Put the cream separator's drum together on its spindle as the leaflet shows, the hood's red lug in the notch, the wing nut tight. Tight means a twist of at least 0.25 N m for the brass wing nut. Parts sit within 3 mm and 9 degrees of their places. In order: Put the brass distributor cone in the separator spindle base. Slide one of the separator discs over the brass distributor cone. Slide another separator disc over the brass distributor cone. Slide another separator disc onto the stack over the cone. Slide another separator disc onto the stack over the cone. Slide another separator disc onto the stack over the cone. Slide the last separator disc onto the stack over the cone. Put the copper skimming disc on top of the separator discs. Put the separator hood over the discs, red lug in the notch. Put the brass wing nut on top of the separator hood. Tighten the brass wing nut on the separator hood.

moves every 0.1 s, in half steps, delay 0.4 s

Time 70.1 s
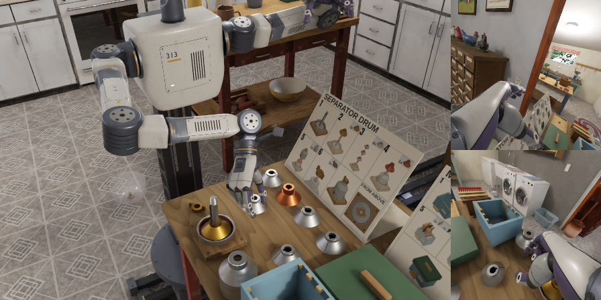C535 R510680449533592479449498414028t515517625i515577626m506544574r490540566l479539560e429625462 L563583533503553415404524511096t515512623i521394624m504394625r487393622l472396602e581611629

R553568477498508499500
R546564480498508499500
R536556485498506499500e541546536
R524550489500504500500e527550532
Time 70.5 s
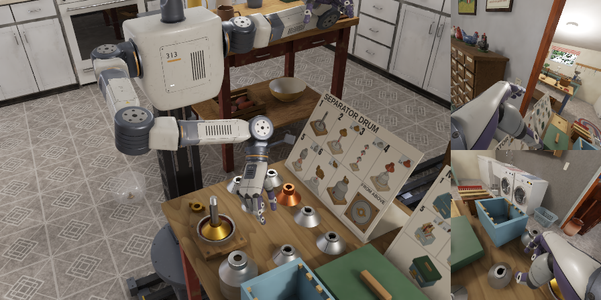C535 R518686446532592477446498416028t515517625i515577626m506544574r490540566l479539560e436628465 L563583533503553415404524511096t515512623i521394624m504394625r487393622l472396602e581611629

R513540494
R505530496498502499500
R503516499
hold
